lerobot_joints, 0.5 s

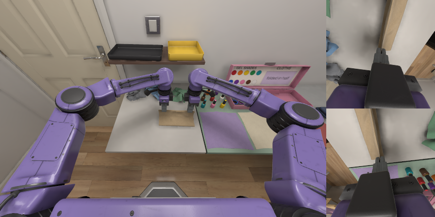R joints 94 37 86 89 -46 -112 -1, 532 -158 95, -9 0 -100, 100 -3 -9, 2. L joints 100 8 76 69 -40 -103 -2, 539 -7 94, -9 0 -100, -100 3 9, 2. Torso joints 658. Base. Head 0 50. Camera 127 0 590, 64 0 -77, 0 -100 0
{"right_j1.pos": 94.2, "right_j2.pos": 37.5, "right_j3.pos": 85.8, "right_j4.pos": 88.5, "right_j5.pos": -45.9, "right_j6.pos": -112.1, "right_j7.pos": -0.9, "right_grip.pos": 2, "left_j1.pos": 100.2, "left_j2.pos": 8.4, "left_j3.pos": 76.3, "left_j4.pos": 68.7, "left_j5.pos": -39.6, "left_j6.pos": -103.1, "left_j7.pos": -2.0, "left_grip.pos": 2, "t1.pos": 658.2, "forward.pos": 0.0, "left.pos": 0.0, "turn_left.pos": 0.0, "pan.pos": -0.1, "tilt.pos": 49.9}

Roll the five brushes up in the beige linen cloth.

{"right_j1.pos": 89.6, "right_j2.pos": 31.4, "right_j3.pos": 85.3, "right_j4.pos": 75.8, "right_j5.pos": -47.6, "right_j6.pos": -110.9, "right_j7.pos": -8.2, "right_grip.pos": 2, "left_j1.pos": 93.3, "left_j2.pos": 1.9, "left_j3.pos": 77.1, "left_j4.pos": 53.1, "left_j5.pos": -40.9, "left_j6.pos": -105.0, "left_j7.pos": -9.3, "left_grip.pos": 0, "t1.pos": 657.2, "forward.pos": 0.2, "left.pos": 0.0, "turn_left.pos": 0.0, "pan.pos": -0.1, "tilt.pos": 49.9}
